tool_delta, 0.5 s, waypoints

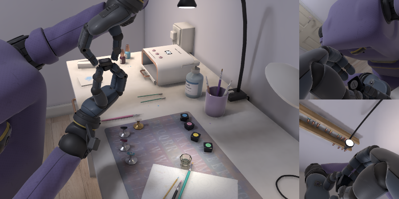R -96 281 572, 0 -100 1, 71 0 70, 17, tips 17 24 105, 26 57 106, 7 57 106. L -98 247 572, 0 100 0, 93 0 37, 31, tips 17 -17 106, 26 -63 107, 7 -63 107. Camera 576, 0 53 85, 100 -1 0

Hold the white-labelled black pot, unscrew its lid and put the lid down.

R500500500500500500485t501517494i500488496m500494498 L500500506500500500490t500494499i500504499m500504499
